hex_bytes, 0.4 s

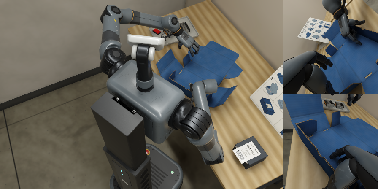R 233 1391 872, -35 92 -17, 22 26 94, 75, tips 17 -18 118, 29 104 124, 6 44 75, -13 40 67. L 213 1270 1119, 16 97 16, -80 3 60, 84, tips 17 3 124, 28 -96 126, 6 -99 125, -17 -98 121. Base. Camera 2219, -4 84 54, 100 5 0

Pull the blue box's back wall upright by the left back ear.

8008008008008008006028008008008008008008008008008008008007BB7DBB6976A5DB85B3958007AC8007FC84C7F98008627FF80583C800800800800
